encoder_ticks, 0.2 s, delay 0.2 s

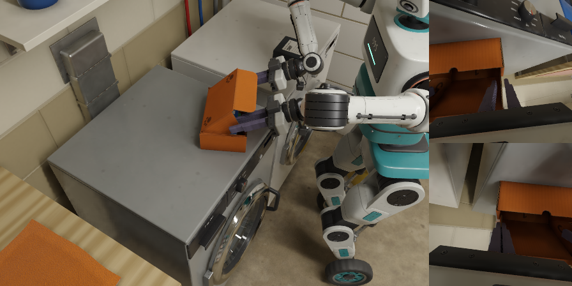R joints 104 16 -129 126 -158 92 133, 523 -90 114, 91 -5 -40, 7 100 4, 2. L joints 108 21 -134 129 -163 85 134, 530 111 114, 91 0 -41, -1 100 -3, 22. Torso joints 362. Base. Camera 514 921 962, 6 -65 -75, -100 -8 -1
3231,2234,584,3486,246,3096,3562,2,3277,2285,518,3513,192,3019,3572,22,362,0,0,2048

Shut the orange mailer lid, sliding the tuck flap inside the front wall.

3231,2235,585,3486,247,3095,3564,0,3282,2287,531,3554,202,3057,3576,22,362,0,0,2048
